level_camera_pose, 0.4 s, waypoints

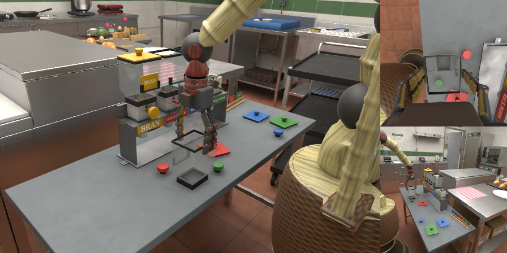R 26 425 781, 1 100 0, -77 1 64, 96. Base. Camera 566, 1 43 90, 100 -3 0
R506606445501600500423501564096 B500500500

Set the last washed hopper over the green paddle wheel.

R506605445501600500424500564086 B500501500
